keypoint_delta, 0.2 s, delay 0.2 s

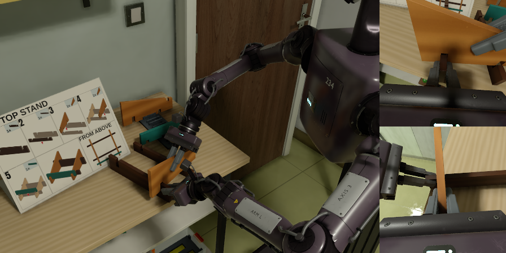R -60 814 888, -43 67 -61, -82 0 58, 12. L -68 854 823, -69 53 49, 59 2 81, 12. Base. Camera 904, 0 59 81, 100 0 0

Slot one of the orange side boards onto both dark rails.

R500507500491501507511501493 L499500499494499492508500511 B500500500
